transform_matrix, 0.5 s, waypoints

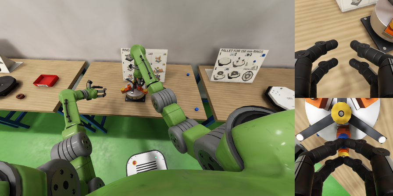R 619 -70 182, 0 0 -100, 70 -71 -1, 0, tips 19 -6 145, 18 7 145, -18 5 146, -18 -7 146. L 642 229 141, 61 -46 -64, -60 -80 0, 19, tips 18 18 147, 18 -18 147, -18 -18 147, -18 18 146. Base. Camera 103 -15 747, 55 -11 -83, -21 -98 0
right matrix: 0.710 0.704 -0.003 0.619 0.704 -0.710 0.004 -0.070 0.001 -0.005 -1.000 0.182; gripper: 0.000; thumb: 0.019 -0.006 0.145; index: 0.018 0.007 0.145; middle: -0.018 0.005 0.146; ring: -0.018 -0.007 0.146
left matrix: 0.511 -0.603 0.612 0.642 -0.387 -0.798 -0.463 0.229 0.767 0.000 -0.641 0.141; gripper: 0.019; thumb: 0.018 0.018 0.147; index: 0.018 -0.018 0.147; middle: -0.018 -0.018 0.147; ring: -0.018 0.018 0.146
base: 0.000 0.000 0.000

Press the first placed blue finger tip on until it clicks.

right matrix: 0.711 0.703 -0.004 0.628 0.703 -0.711 0.001 -0.060 -0.002 -0.003 -1.000 0.165; thumb: 0.019 -0.004 0.147; index: 0.018 0.005 0.146; middle: -0.018 0.004 0.147; ring: -0.018 -0.005 0.147
left matrix: 0.511 -0.604 0.612 0.641 -0.387 -0.797 -0.463 0.230 0.768 -0.001 -0.641 0.142; gripper: 0.020; middle: -0.018 -0.018 0.146
